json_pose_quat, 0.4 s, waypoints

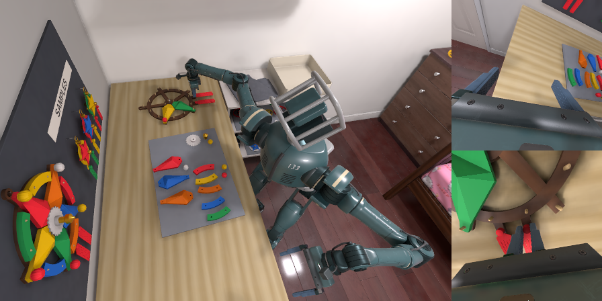R -15 -759 32, -1 1 -100, -45 -89 0, 15. L 413 294 213, 63 -45 -64, -49 -86 13, 110. Base. Camera 699 227 1077, -43 -41 -81, -73 68 5
{"right": {"position": [-0.015, -0.759, 0.032], "rotation": [0.002, -0.973, 0.231, 0.005], "gripper": 0.015}, "left": {"position": [0.413, 0.294, 0.213], "rotation": [0.162, 0.882, -0.205, 0.392], "gripper": 0.110}, "base": [0.000, 0.000, 0.000]}

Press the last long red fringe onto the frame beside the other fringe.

{"right": {"position": [-0.015, -0.760, 0.024], "gripper": 0.000}}
